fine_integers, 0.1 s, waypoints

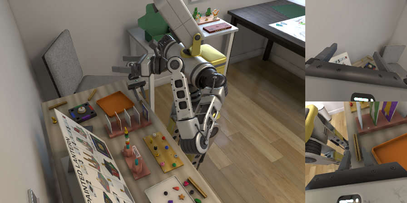R 217 -226 39, 4 81 -58, 100 -4 0, 33. L 426 98 514, 78 -62 -7, -62 -76 -19, 110. Base. Camera 678 885 1003, -34 -69 -64, -89 45 -1
21722,-22592,3944,-16869,-16196,-8732,3349,42639,9782,51354,18955,-8765,18917,11000,0,0,0

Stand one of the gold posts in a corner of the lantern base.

21863,-22234,3058,-16919,-16153,-8740,3349,42610,9773,51321,18955,-8765,18916,11000,-26,-6,0
